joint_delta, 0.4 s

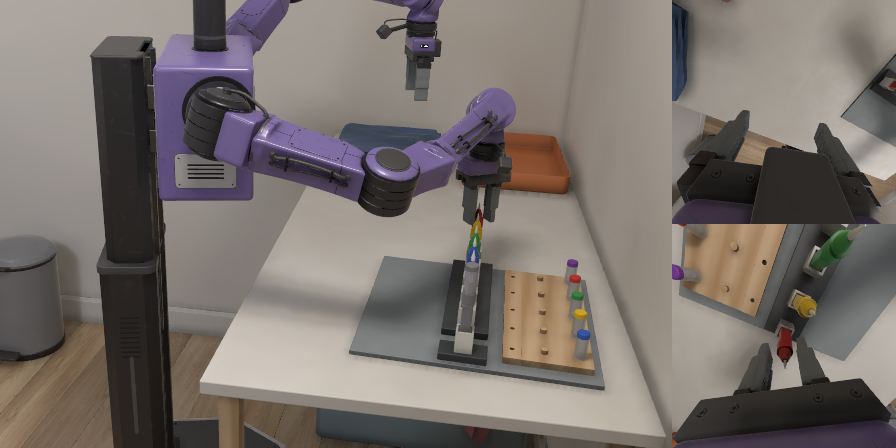R joints 74 24 111 79 27 127 79, 571 -103 932, 0 -1 -100, -96 -28 0, 36. L joints 143 43 47 97 -23 -103 70, 501 241 1102, 0 0 -100, 0 -100 0, 94. Torso joints 737. Base. Camera 115 -1522 1506, 11 92 -38, 99 -11 4

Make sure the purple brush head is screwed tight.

R595563473546566553330500 L501500500501500500501500 B500500500
